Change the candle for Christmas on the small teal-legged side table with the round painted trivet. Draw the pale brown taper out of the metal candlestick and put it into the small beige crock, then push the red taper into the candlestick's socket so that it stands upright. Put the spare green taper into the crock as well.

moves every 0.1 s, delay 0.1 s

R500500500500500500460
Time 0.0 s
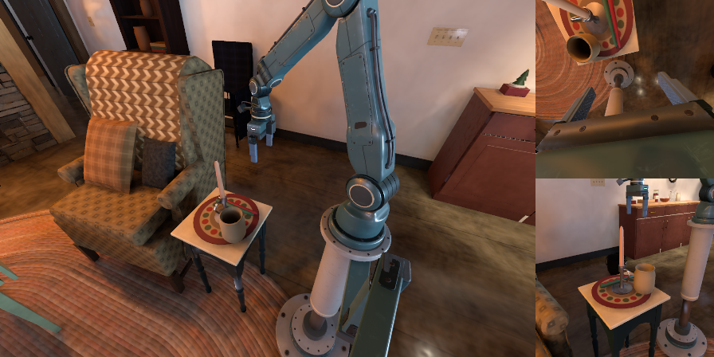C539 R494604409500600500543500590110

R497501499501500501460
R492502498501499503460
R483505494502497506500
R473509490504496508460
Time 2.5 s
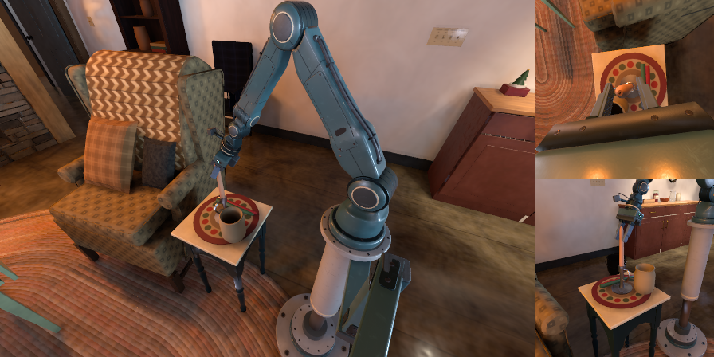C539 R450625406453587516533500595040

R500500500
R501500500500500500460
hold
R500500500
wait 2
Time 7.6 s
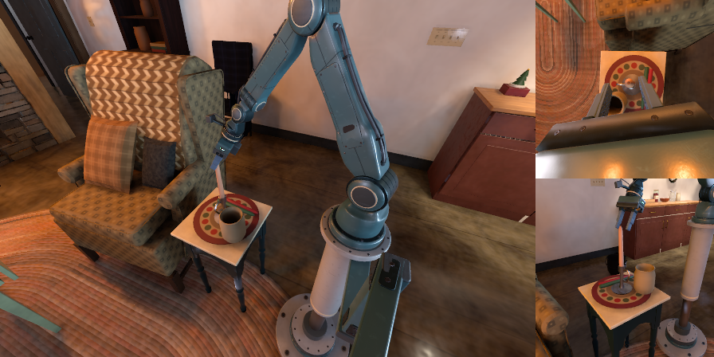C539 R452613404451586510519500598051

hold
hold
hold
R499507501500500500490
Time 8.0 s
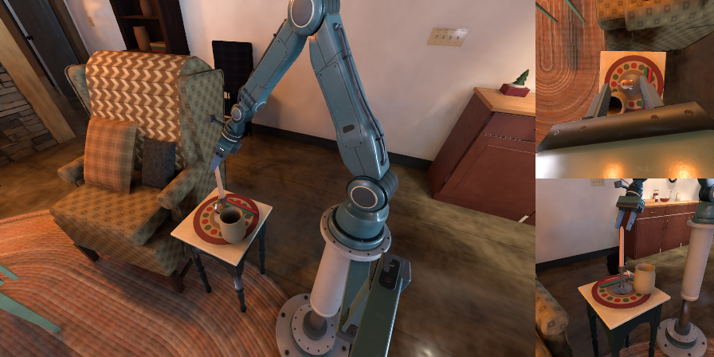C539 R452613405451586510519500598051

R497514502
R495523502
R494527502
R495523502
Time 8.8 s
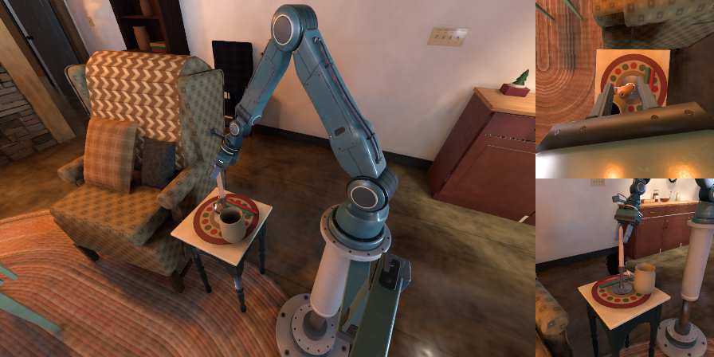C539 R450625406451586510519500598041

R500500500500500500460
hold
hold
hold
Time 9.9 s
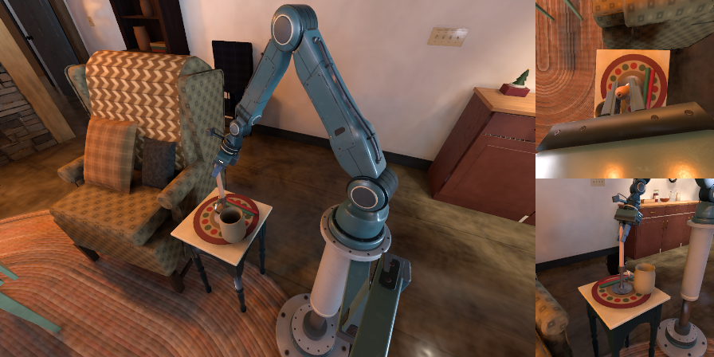C539 R450625406451586510519500598016

R500481500
R500478500
R500478500
R500486500
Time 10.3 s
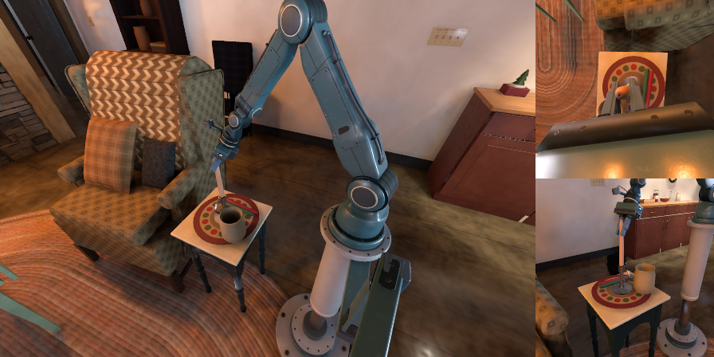C539 R450617406451586510519500598016

R500495500
hold
hold
R503498494500501500500
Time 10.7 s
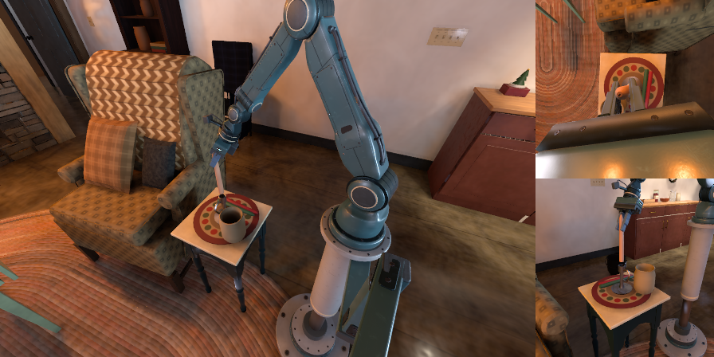C539 R450614406451586510519500598016

R508496485
R514497471
R520499459
R522502455
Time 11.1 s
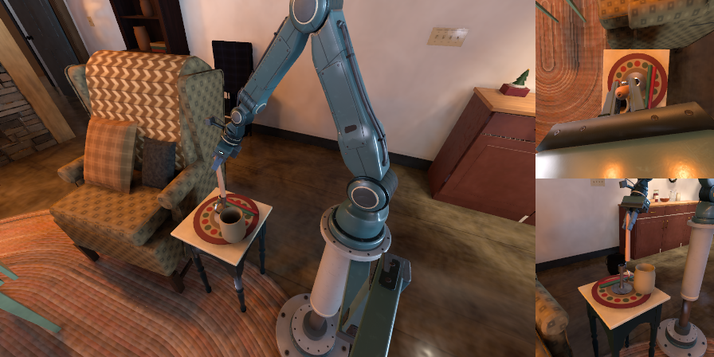C539 R454613397451586510520500598016

R521504458
R515507470499500500500
R508509483
R503506493
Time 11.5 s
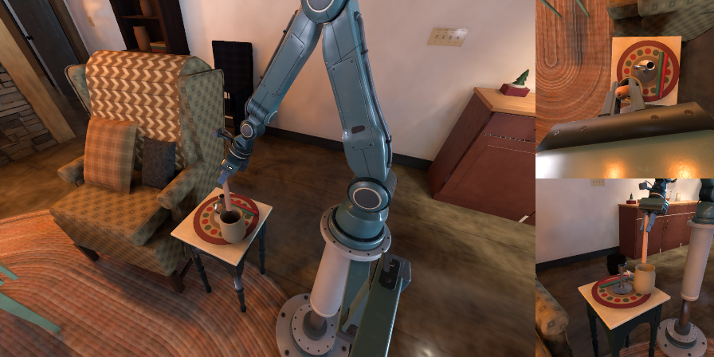C539 R461615382450586510521500598016

R501502498
hold
hold
R499507500
R498516499501500499500
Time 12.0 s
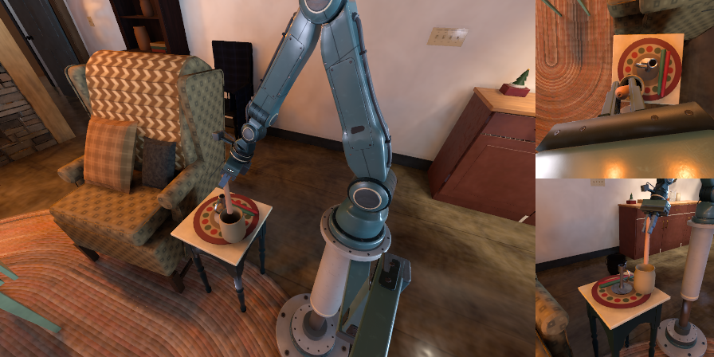C539 R462616381451586510520500598016

R497527497502500497500
R494534495503500496500
R492537495504500494500
R491537494505500493500
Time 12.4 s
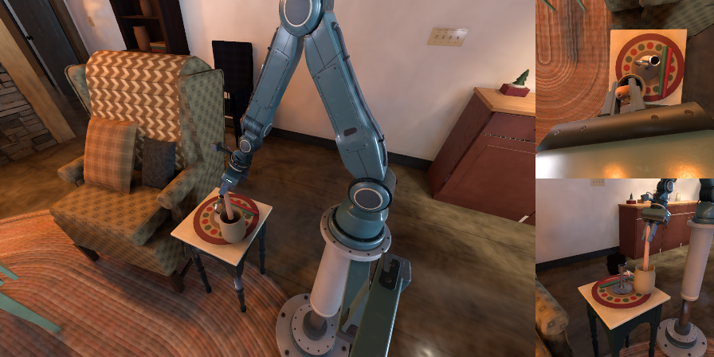C539 R460626380454588512520497598016

R491536494505500493500
R492535494504500494500
R495531496503500496500
R497526497
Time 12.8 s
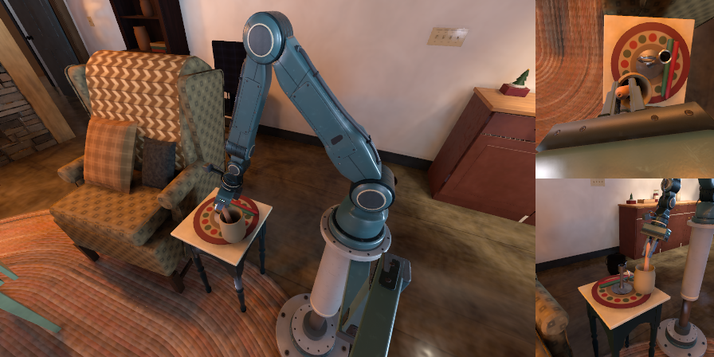C539 R456641378462591518520489597016

R498518499501500499500
R499511499
R500505500
hold
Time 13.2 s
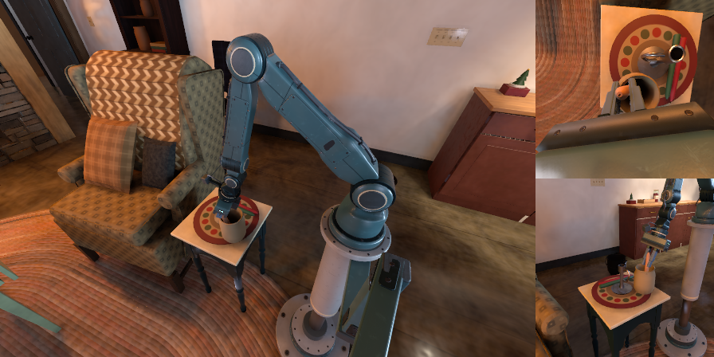C539 R455650377464591520519487597016

hold
hold
R500501500500500500518
hold
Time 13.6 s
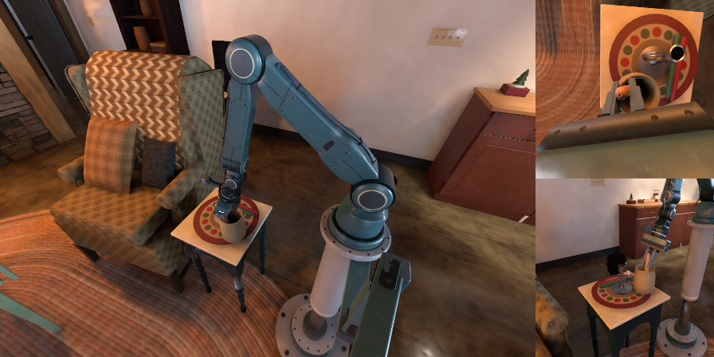C539 R455650377464591520519487597016

hold
hold
hold
hold
R505494497499500498500
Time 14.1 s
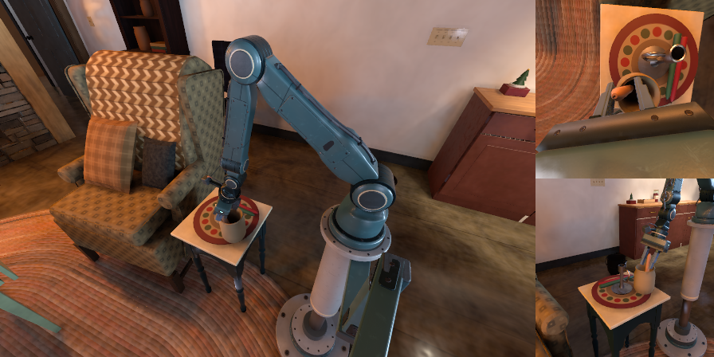C539 R455651377464591520519487597034

R510490495498499496500
R519492493495498492503
R528497495491498489500
R532499506489500490500
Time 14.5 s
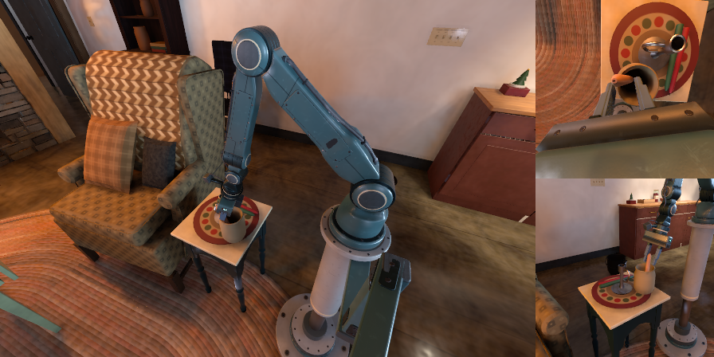C539 R461648375472595514517490598034

R531501520489502492500
R525504534491504498500
R520506544495507504500
R517510547499509507500
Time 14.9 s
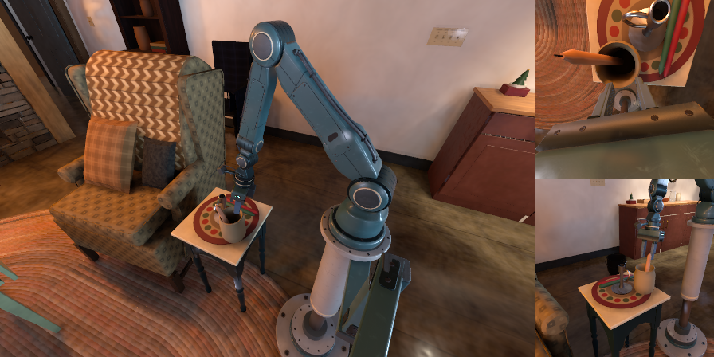C539 R473649385479598501520503598037

R517513546502510508500
R517517542504510509500
R519522538505510509500
R522528530506511508500
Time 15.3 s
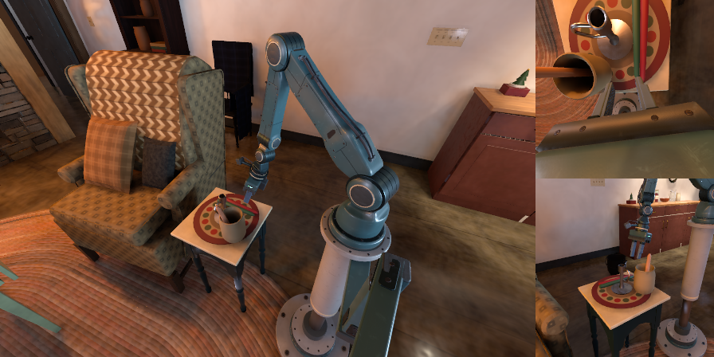C539 R480655403468594508533504594037

R524533522506511507500
R523536510505509506500
R521536499504507504500
R515529494502505502500
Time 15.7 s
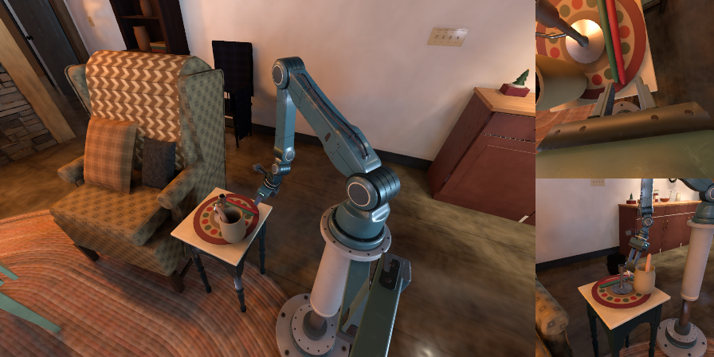C539 R490669411461590520546501589037

R509519494
R504509497500501500500
hold
hold
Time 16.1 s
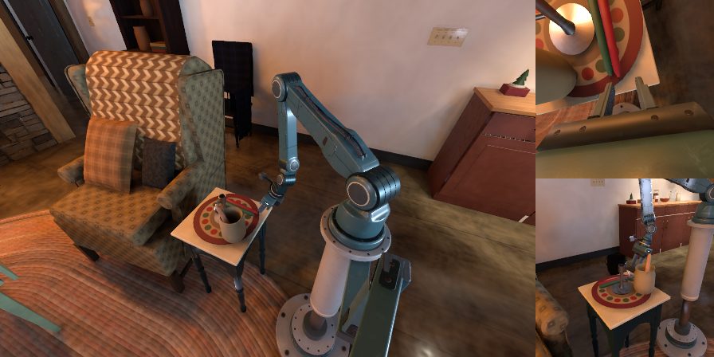C539 R493676409460589522549500587037

hold
R495502499
R491504499
R490508500
R492512500
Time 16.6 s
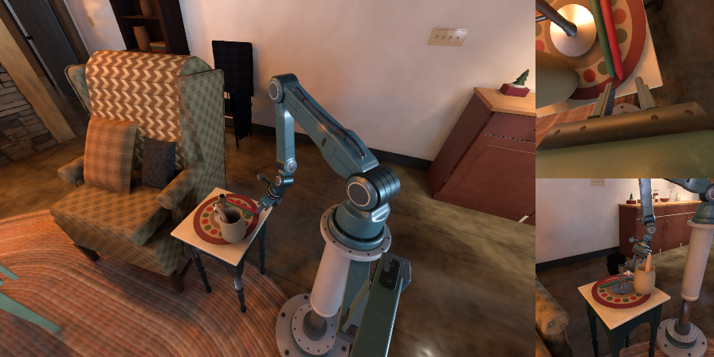C539 R491677409460589522549500587037

R496515500
R498516500
R500514500
R500509500
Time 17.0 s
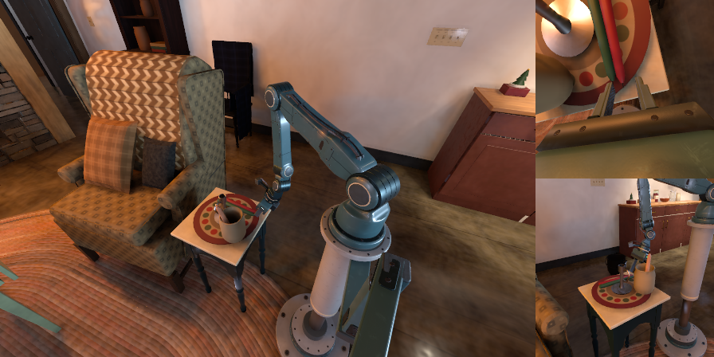C539 R489683409461589522549500587037

R502504503
R503501506
R505500509
R506500510
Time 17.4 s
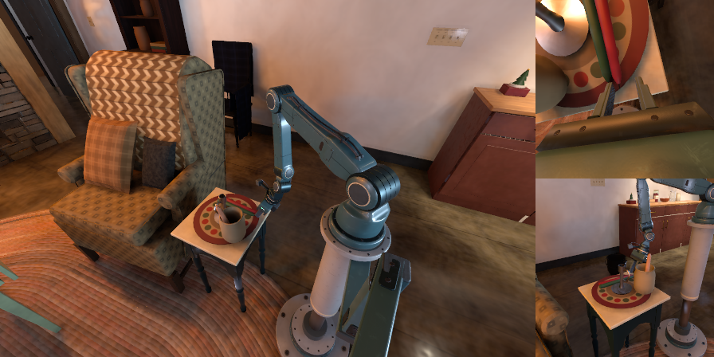C539 R490685410460589522549500587037

R505500509
R502500506
R496500505
R488500506500500500492
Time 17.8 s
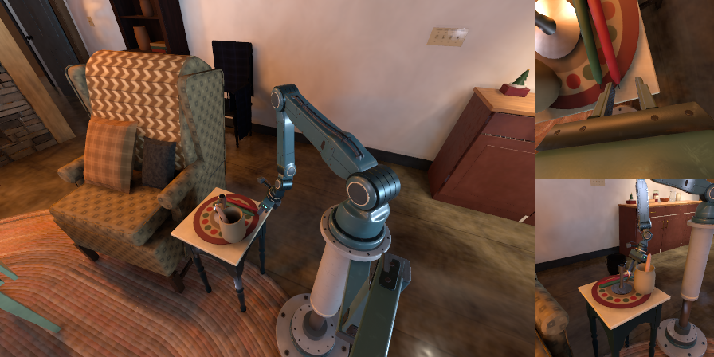C539 R492685413460589522549500587037

R481500508
R477500509
R478500509
R482500508
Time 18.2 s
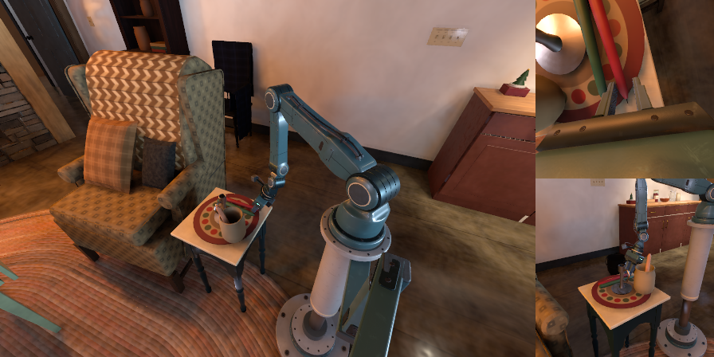C539 R484685417460589522549500587029

R489500504
hold
hold
R500500500500500500471
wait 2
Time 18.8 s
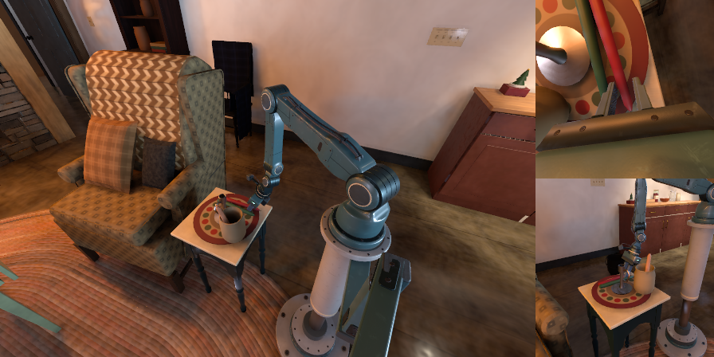C539 R480685418460589522549500587029

hold
hold
R501500500
hold
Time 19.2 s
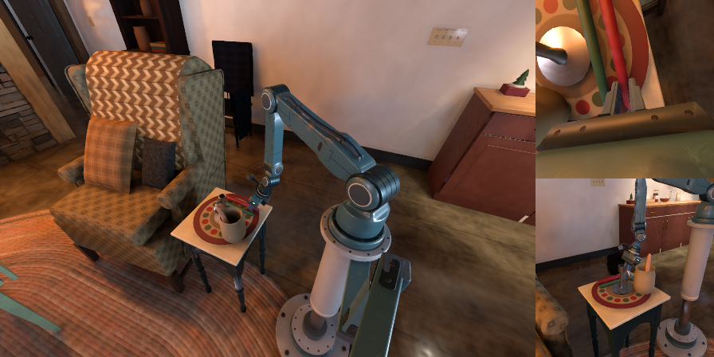C539 R480685418460589522549500587016

hold
hold
R499492501499503501500
R498483501496507502500
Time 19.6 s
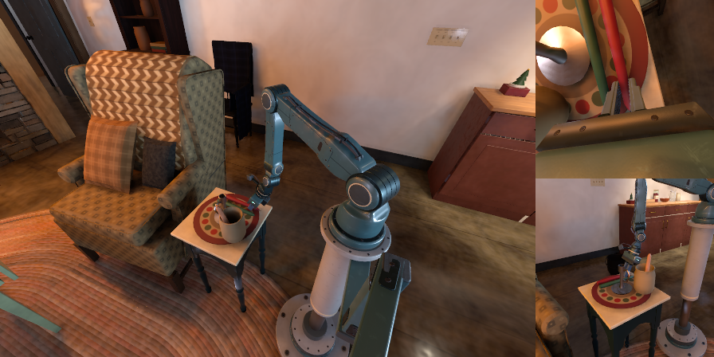C539 R480685418460589522550500587016

R495474502491515504500
R492468502486522506500
R489466502483527507500
R488466500481529507500
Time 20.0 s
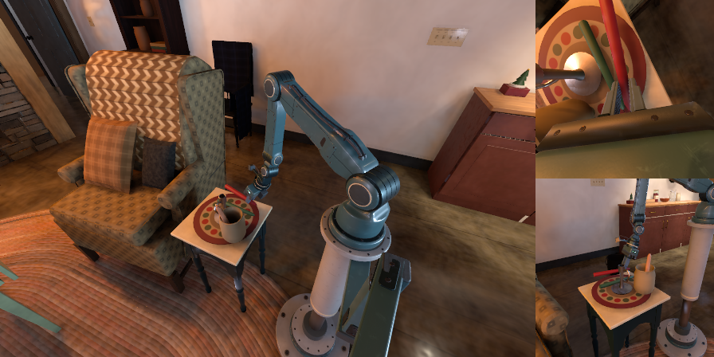C539 R478673419460590519569516571016

R486466497480529507500
R485466495479528507500
R483465494479528507500
R481464492478527507500
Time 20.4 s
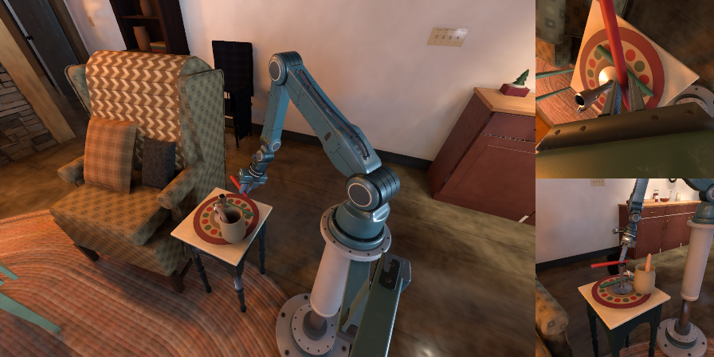C539 R472659418457590509588539529016

R479464490478525507500
R477463489478525507500
R476461487478525507500
R475462486478524506500
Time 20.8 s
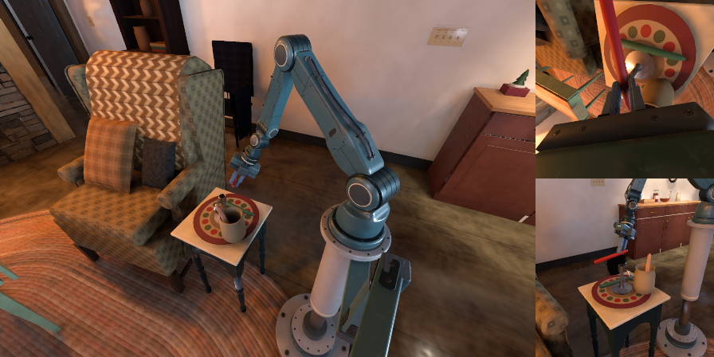C539 R463643414450586499585549481016

R475463487478525506500
R476465488478526506500
R478467489478526505500
R479469491477527504500
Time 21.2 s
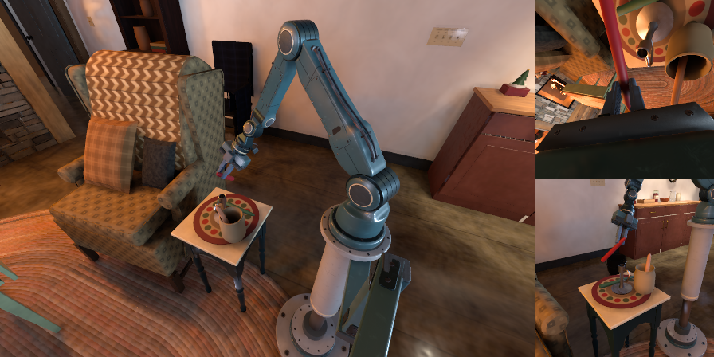C539 R452628408441580492566542438016

R479471492476528504500
R481474493476528504500
R484479495477527504500
R487485497479524503500
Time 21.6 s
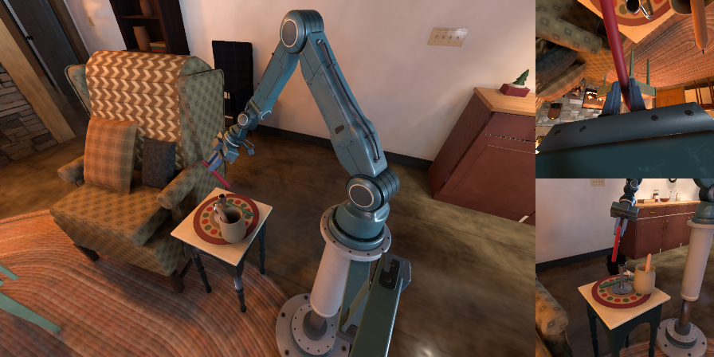C539 R444616405433574491532518407016

R490493498485518502500
R494499499490511501500
R498502499495505500500
hold
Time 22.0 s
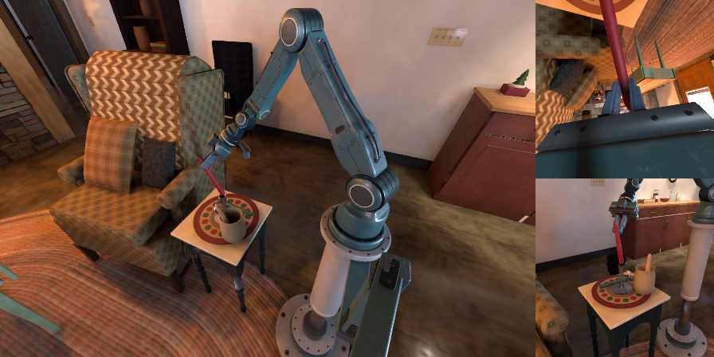C539 R441614404429570492510499401016

hold
hold
R500504500
R500507500501500501500
R500507500
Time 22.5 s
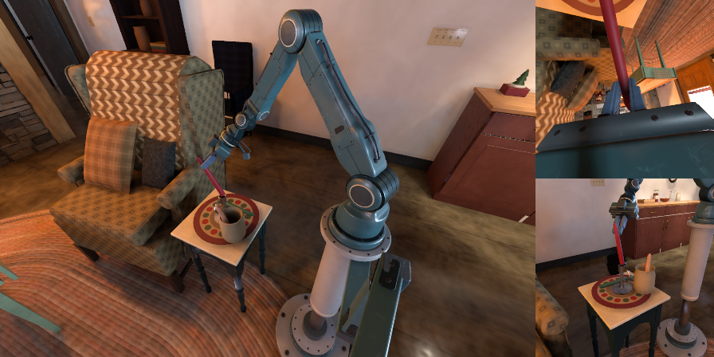C539 R441615404429570492510498400016

R499505500500500500500
R497503500
R497501500500500501500
R503500501500500504500
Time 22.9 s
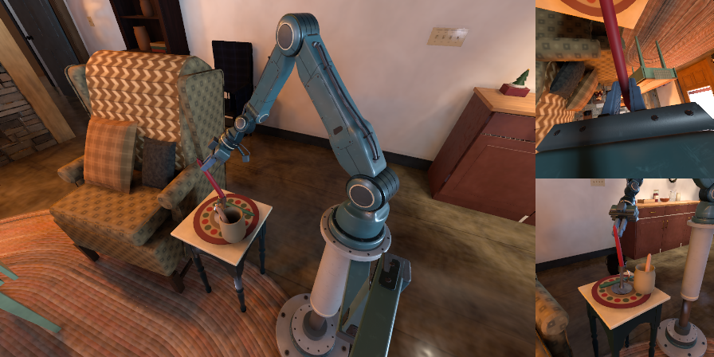C539 R440617404429570492510499400016

R510500501499500509500
R516502501498500513500
R519503502498500514500
R520505502498500514500
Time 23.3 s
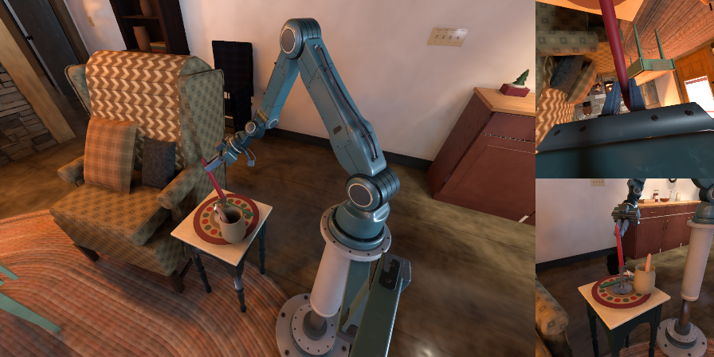C539 R444617404420559492510499400016

R519507502498500513500
R514508502499500509500
R509507502499500506500
R504506501
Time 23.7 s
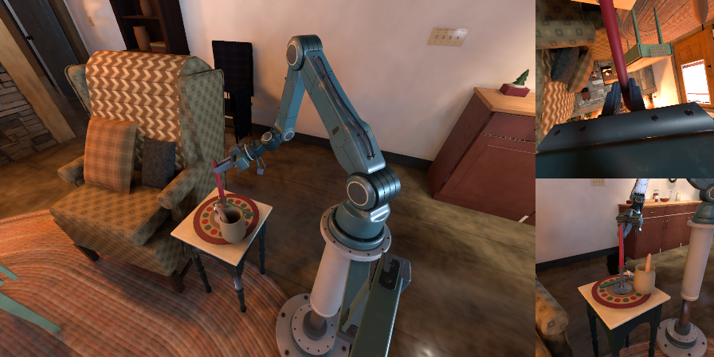C539 R451620405411545491510499400016

R501504500
hold
hold
R500502500500500499520
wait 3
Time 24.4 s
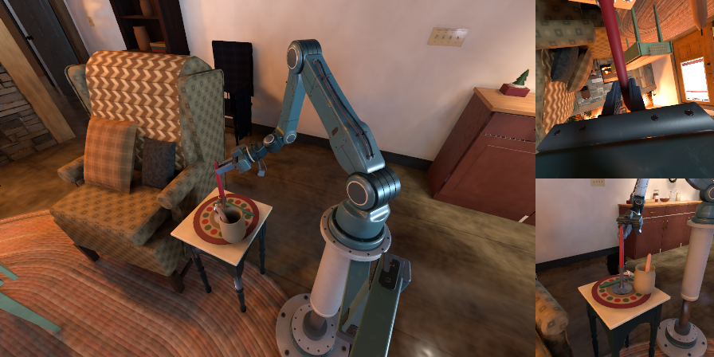C539 R452621405411544491510499400016

hold
hold
hold
hold
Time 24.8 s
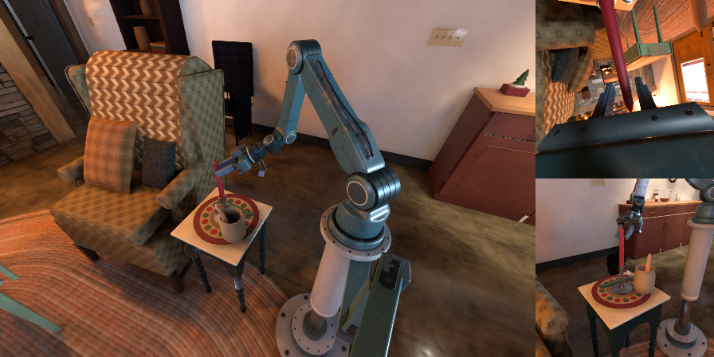C539 R452622405411544491510498400036

R507499502499501499500
R515500504498503496500
R520514508496507490500
R521531511494511484500
R520543512495513481500
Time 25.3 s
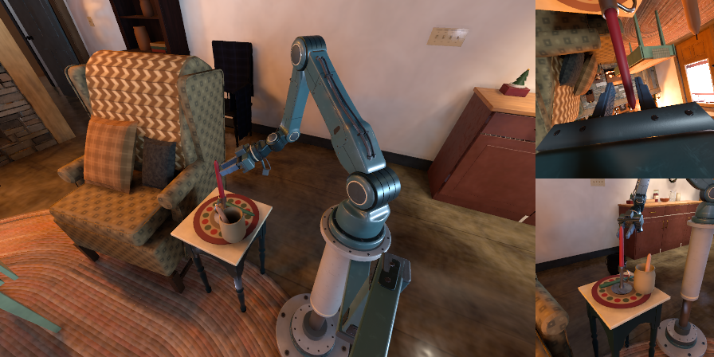C539 R457623407414550493505495400036

R518549509496514479500
R518552505497514479500
R518552502498514480500
R518551500499514482500
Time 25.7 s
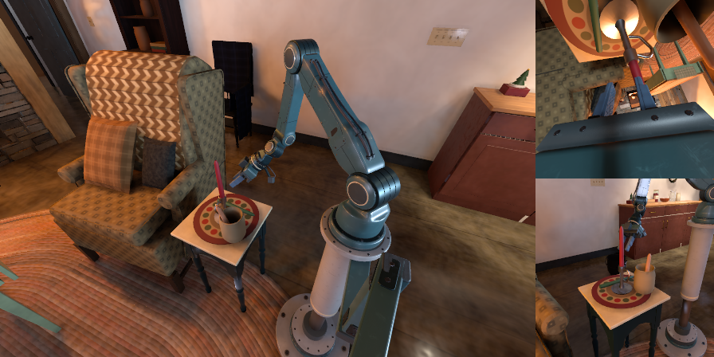C539 R465643411431572505483490402036

R517551499500515483500
R515549500501515486500
R512544501502513489500
R508534501502509493500
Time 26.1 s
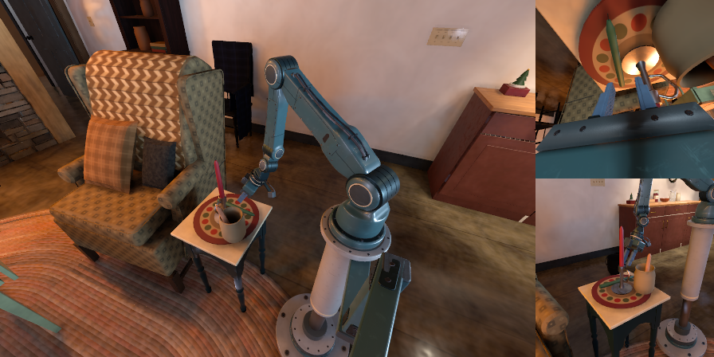C539 R472664411452586516461496408036

R503522501501505496500
R501511501
hold
hold
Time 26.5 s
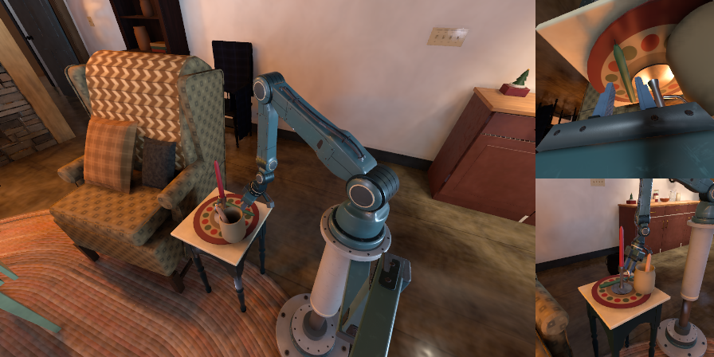C539 R474675411460589522453500412036

hold
R500508500
R500516500
R500520500
R500519500
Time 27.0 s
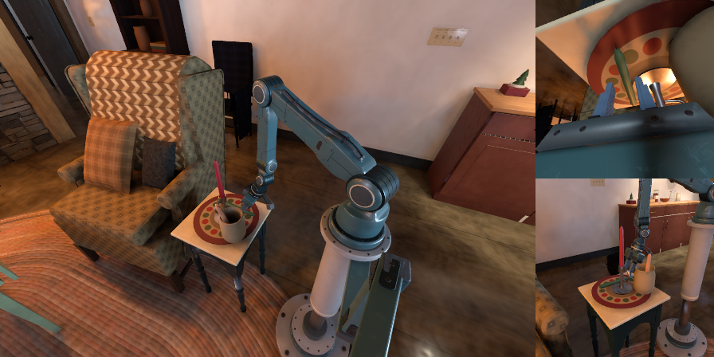C539 R474678411460589521453500412036

R500515500
R500510500
hold
hold
